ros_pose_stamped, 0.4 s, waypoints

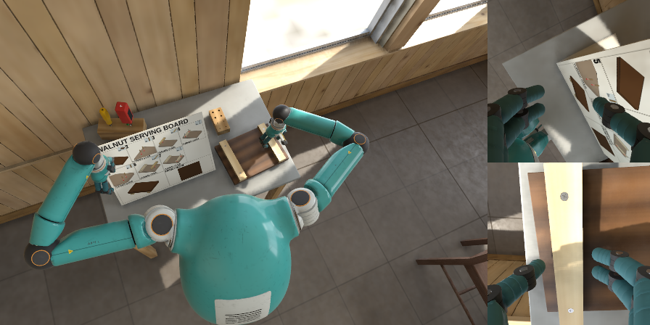R 461 -241 54, 0 -1 -100, -35 94 -1, 53, tips 0 -36 145, 12 34 146, -12 34 147. L 282 409 237, 1 0 -100, 97 -23 1, 54, tips 0 36 145, 12 -35 147, -12 -35 147. Base. Camera -142 99 1359, 36 -14 -92, -14 -99 9
right_pose: {position: {x: 0.4615, y: -0.2413, z: 0.0538}, orientation: {x: 0.178, y: -0.984, z: 0.005, w: 0.001}}
right_gripper: {position: 0.0528}
right_thumb: {thumb_x: 0.0000, thumb_y: -0.0356, thumb_z: 0.1455}
right_index: {index_x: 0.0115, index_y: 0.0341, index_z: 0.1461}
right_middle: {middle_x: -0.0115, middle_y: 0.0344, middle_z: 0.1465}
left_pose: {position: {x: 0.2820, y: 0.4086, z: 0.2373}, orientation: {x: 0.783, y: 0.622, z: 0.004, w: 0.004}}
left_gripper: {position: 0.0541}
left_thumb: {thumb_x: 0.0000, thumb_y: 0.0361, thumb_z: 0.1451}
left_index: {index_x: 0.0115, index_y: -0.0352, index_z: 0.1465}
left_middle: {middle_x: -0.0115, middle_y: -0.0350, middle_z: 0.1466}
base: {forward: 0.0000, left: 0.0000, turn_left: 0.000}

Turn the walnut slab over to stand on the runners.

right_pose: {position: {x: 0.4617, y: -0.2416, z: 0.0437}, orientation: {x: 0.178, y: -0.984, z: 0.006, w: 0.000}}
right_gripper: {position: 0.0532}
right_thumb: {thumb_x: 0.0000, thumb_y: -0.0359, thumb_z: 0.1455}
right_index: {index_x: 0.0115, index_y: 0.0336, index_z: 0.1463}
right_middle: {middle_x: -0.0115, middle_y: 0.0340, middle_z: 0.1463}
left_pose: {position: {x: 0.2824, y: 0.4084, z: 0.2376}, orientation: {x: 0.783, y: 0.622, z: 0.005, w: 0.004}}
left_gripper: {position: 0.0538}
left_thumb: {thumb_x: 0.0000, thumb_y: 0.0364, thumb_z: 0.1452}
left_index: {index_x: 0.0115, index_y: -0.0349, index_z: 0.1465}
left_middle: {middle_x: -0.0115, middle_y: -0.0347, middle_z: 0.1466}
base: {forward: -0.0001, left: 0.0001, turn_left: 0.000}
